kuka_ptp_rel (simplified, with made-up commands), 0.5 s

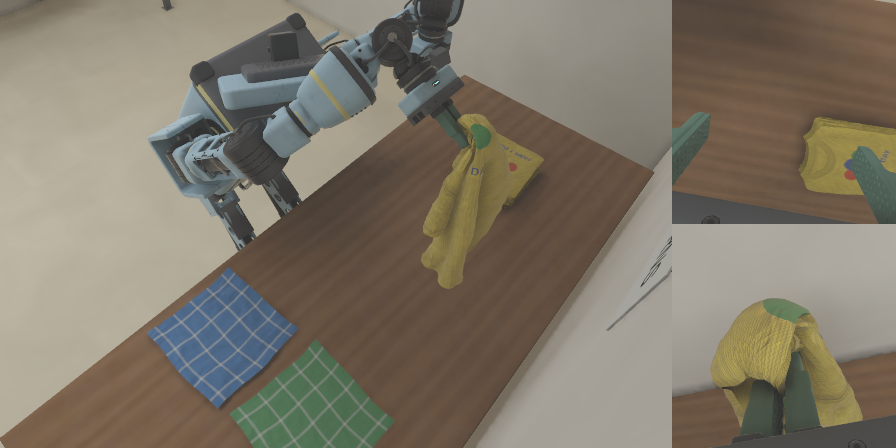R joints 160 6 -74 63 63 -90 53, 634 -29 1324, 87 0 -50, 0 -100 0, 4. L joints 169 61 -88 115 -51 115 -122, 351 298 1131, 5 -1 -100, 9 100 -1, 110. Torso joints 314. Base. Camera 879 -669 1903, -39 47 -79, 74 67 4

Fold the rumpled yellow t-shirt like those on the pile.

R: GRIP(0.0)
